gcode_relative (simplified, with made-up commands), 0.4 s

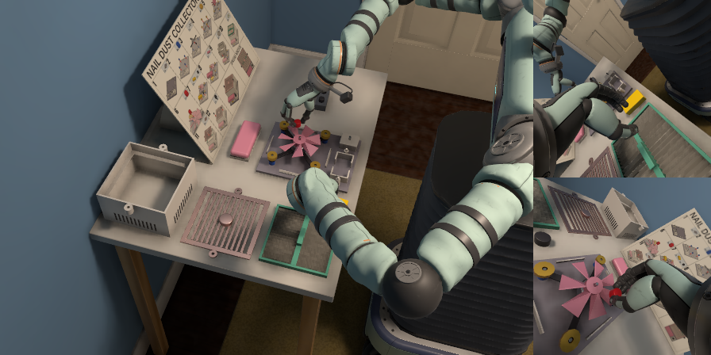R 523 -33 94, -2 -1 -100, 91 42 -2, 11, tips 13 28 104, 20 51 105, 6 52 105. L 400 212 96, 0 0 -100, 10 99 0, 33, tips 13 -16 104, 20 -62 105, 6 -62 105. Base. Camera 324 983 1166, 16 -60 -78, -96 -27 1

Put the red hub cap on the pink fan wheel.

T1 G91 G1 X-12.6 Y25.0 Z-3.3 A0.2 B-0.2 C3.0 S0.0
T2 G91 G1 X0.0 Y0.4 Z-0.1 A0.0 B0.0 C0.0 S33.4
